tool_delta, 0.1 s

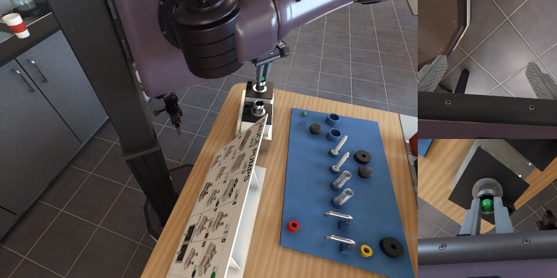R 179 507 690, 0 100 0, -88 0 -48, 17. L -214 935 842, 0 100 0, -36 0 93, 110. Base. Camera 1478, -2 78 62, 100 3 0

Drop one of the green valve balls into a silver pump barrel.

R500500500500500500523 L500500500500500500500 B500500500
